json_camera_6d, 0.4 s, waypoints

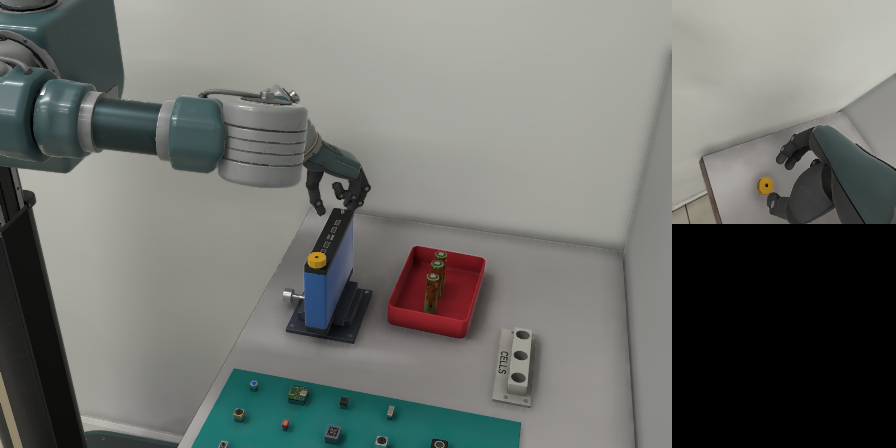R -1 -32 1372, 0 84 54, 94 -19 29, 36, tips 14 21 124, 24 72 125, 7 73 125, -10 40 66, -21 39 59. Base. Camera 1568, 0 -84 -54
{"arm": {"position": [-0.001, -0.032, 1.372], "rotation": [-0.350, -0.509, 0.786, 0.937, -0.194, 0.291], "gripper": 0.036, "thumb": [0.014, 0.021, 0.124], "index": [0.024, 0.072, 0.125], "middle": [0.007, 0.073, 0.125], "ring": [-0.010, 0.040, 0.066], "little": [-0.021, 0.039, 0.059]}, "base": [0.000, 0.000, 0.000]}

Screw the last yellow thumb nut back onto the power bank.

{"arm": {"position": [-0.001, 0.004, 1.394], "rotation": [-0.347, -0.511, 0.786, 0.938, -0.195, 0.287], "gripper": 0.036, "thumb": [0.014, 0.021, 0.124], "index": [0.024, 0.072, 0.125], "middle": [0.007, 0.072, 0.125], "ring": [-0.010, 0.041, 0.066], "little": [-0.022, 0.039, 0.059]}, "base": [0.000, 0.000, 0.000]}
